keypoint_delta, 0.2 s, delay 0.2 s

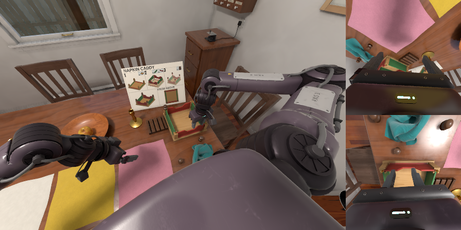R 139 544 354, 0 100 0, -91 0 -41, 44. L -207 490 188, 24 91 35, -83 0 56, 110. Base. Head -33 52. Camera 675, 0 79 61, 100 0 0

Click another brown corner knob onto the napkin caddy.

R534531469502501496499501505 L500500500 B500500500
